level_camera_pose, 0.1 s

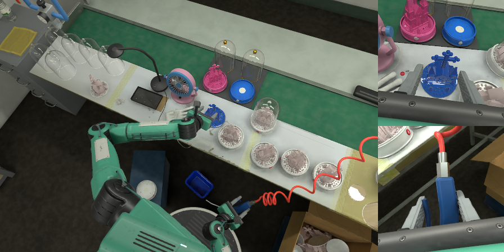R 101 1289 135, 66 52 55, 54 17 -82, 53. L -38 1134 539, 41 64 65, 84 1 -54, 63. Base. Camera 2012, -11 92 38, 99 11 0
R525822284566552555554517418053 L490784385541564565584501446063 B500500500

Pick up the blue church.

R525822284566552555554517418052 L490785385540564566585501447092
